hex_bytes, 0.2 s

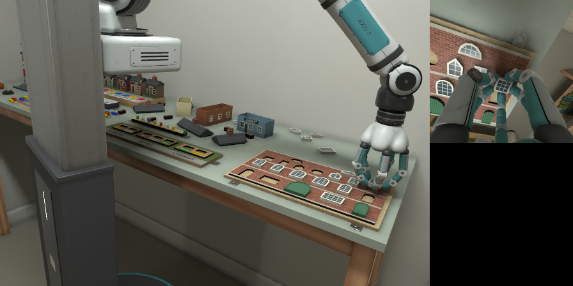R 417 355 752, 0 100 0, 33 0 -94, 30, tips 0 -23 146, 22 -7 146, 14 20 147, -13 18 147, -22 -7 147. Base. Camera 1244, 2 35 94, 100 -6 0

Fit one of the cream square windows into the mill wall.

8027EF800800800800E7D800800800800800800800800800800800800800800800800800800
